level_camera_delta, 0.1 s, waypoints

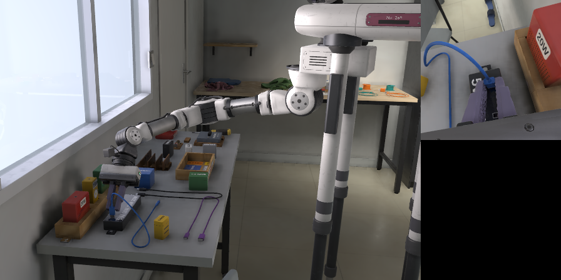R -272 523 1123, -10 72 -69, -99 -1 14, 15. Base. Camera 1400, 0 27 96, 100 -1 0

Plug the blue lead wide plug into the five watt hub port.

R500511500501500500485 B500500500
